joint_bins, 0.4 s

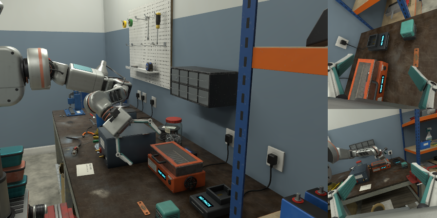R joints 16 19 -5 138 -115 86 -48, 393 -50 392, 14 99 -7, 99 -15 -2, 144. L joints 11 74 -20 123 54 -104 -122, 528 607 196, 54 57 -63, 0 -74 -67, 143. Torso joints 346. Camera 1440 261 572, -89 41 -22, 41 91 0

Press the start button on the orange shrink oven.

done
